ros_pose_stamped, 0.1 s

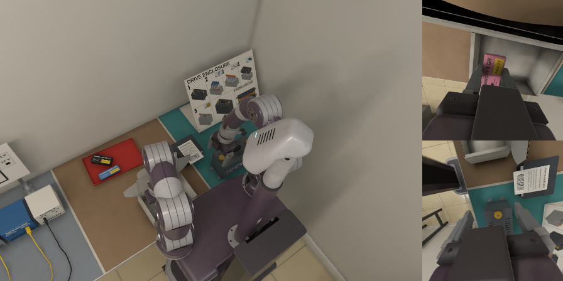R 295 -179 1007, 0 17 -99, 100 1 1, 94. L 302 127 911, 12 0 -99, -1 -100 -1, 43. Base. Camera -216 364 2284, 39 -37 -84, -59 -81 9
right_pose: {position: {x: 0.2946, y: -0.1792, z: 1.0074}, orientation: {x: -0.702, y: -0.707, z: -0.063, w: 0.059}}
right_gripper: {position: 0.0940}
left_pose: {position: {x: 0.3019, y: 0.1271, z: 0.9115}, orientation: {x: -0.998, y: 0.004, z: -0.061, w: 0.003}}
left_gripper: {position: 0.0428}
base: {forward: 0.0000, left: 0.0000, turn_left: 0.000}

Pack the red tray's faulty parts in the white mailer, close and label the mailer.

right_pose: {position: {x: 0.2944, y: -0.1792, z: 1.0074}, orientation: {x: -0.702, y: -0.707, z: -0.063, w: 0.059}}
left_pose: {position: {x: 0.3038, y: 0.1267, z: 0.9029}, orientation: {x: -0.998, y: 0.004, z: -0.061, w: 0.003}}
left_gripper: {position: 0.0330}
base: {forward: 0.0001, left: 0.0000, turn_left: 0.000}
